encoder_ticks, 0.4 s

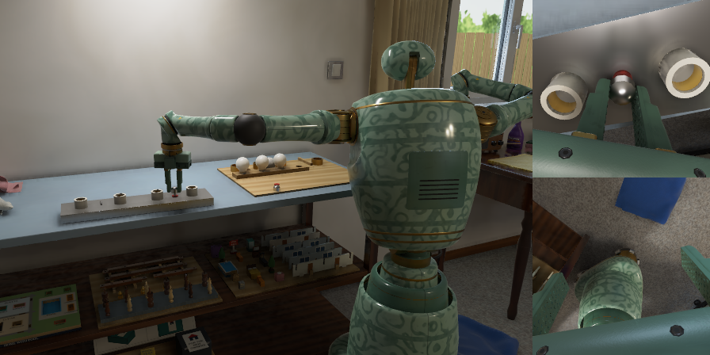R joints 138 72 -106 112 -119 124 16, 459 -369 171, 0 1 -100, -33 -94 -1, 110. L joints 98 119 -88 72 128 -104 155, 167 758 59, 0 0 -100, -19 -98 0, 23. Torso joints 188. Base. Camera -1302 655 522, 95 -13 -28, -13 -99 1
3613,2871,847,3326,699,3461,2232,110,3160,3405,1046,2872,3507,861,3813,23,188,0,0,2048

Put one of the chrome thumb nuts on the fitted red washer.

3613,2870,847,3327,699,3461,2233,110,3167,3402,1025,2868,3500,881,3801,0,188,0,0,2048
